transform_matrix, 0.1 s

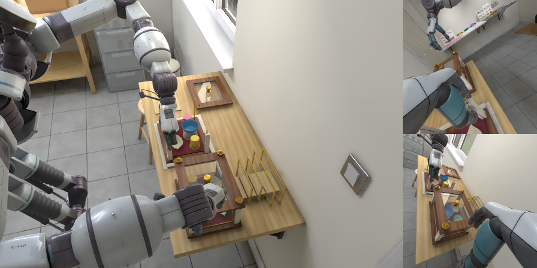R 628 -560 237, 0 -1 -100, 71 71 -1, 90, tips 21 3 153, 34 113 154, 9 113 155. L 582 -113 125, -1 -2 -100, -4 100 -2, 19, tips 22 -30 153, 23 -86 154, 9 -55 91. Base. Camera 479 -1037 1067, 19 69 -70, 97 -25 1
right matrix: -0.709 0.705 0.000 0.628 0.705 0.709 -0.007 -0.560 -0.005 -0.005 -1.000 0.237; gripper: 0.090; thumb: 0.021 0.003 0.153; index: 0.034 0.113 0.154; middle: 0.009 0.113 0.155
left matrix: -0.999 -0.038 -0.014 0.582 -0.038 0.999 -0.018 -0.113 0.015 -0.018 -1.000 0.125; gripper: 0.019; thumb: 0.022 -0.030 0.153; index: 0.023 -0.086 0.154; middle: 0.009 -0.055 0.091
base: 0.000 0.000 0.000

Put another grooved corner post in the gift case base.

left middle: 0.009 -0.054 0.093
